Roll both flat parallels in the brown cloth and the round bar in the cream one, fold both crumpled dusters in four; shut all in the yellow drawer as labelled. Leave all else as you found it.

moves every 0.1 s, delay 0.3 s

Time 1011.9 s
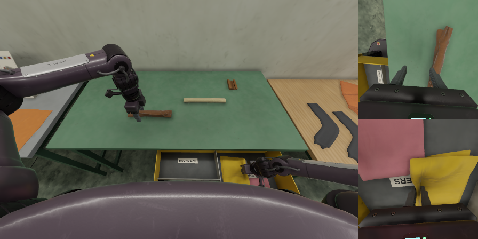C556 R602697291499599514400499500024e630561256 L451624343499600500501500600060e398542296 E500556

R505499500
R506499500500500500505
R506499499
R506499499500500500506
R505499499
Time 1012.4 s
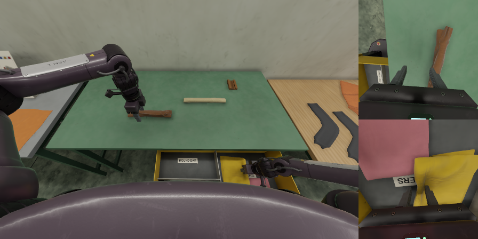C556 R605697291500599514400500500039e631561255 L451624343499600500501500600060e398542296 E500556

R503498499
R502495498
R501492498
R501488498
R501484497
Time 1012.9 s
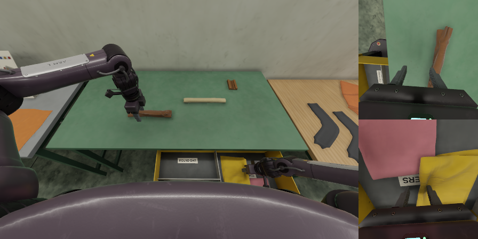C556 R607696291500599514400500500045e631560254 L451624343499600500501500600060e397542296 E500556

R500482496
R499481496
R498482496
R495482497499500500500
R492482496498500500500
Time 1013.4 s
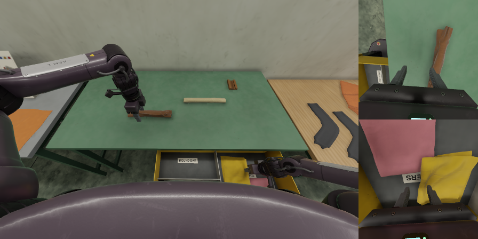C556 R608687290500599514400500500045e633555247 L451624343499600500501500600060e397542296 E500556

R489481495498500500500
R485480496497500500500
R482480495496500500500
R479479495496500500500
R477478494495500500500
